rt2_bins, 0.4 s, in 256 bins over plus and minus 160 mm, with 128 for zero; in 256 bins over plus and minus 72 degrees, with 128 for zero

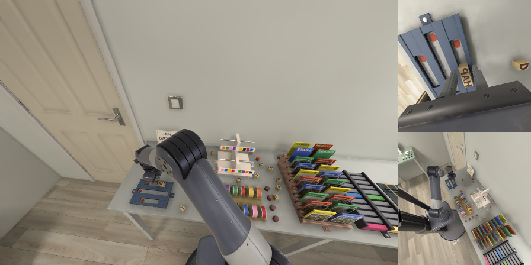R 383 436 51, 0 0 -100, 100 -1 0, 35. Base. Camera 25 164 729, 76 7 -65, 10 -100 0

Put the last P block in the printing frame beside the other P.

0 161 86 141 128 128 142 175 128 128 128
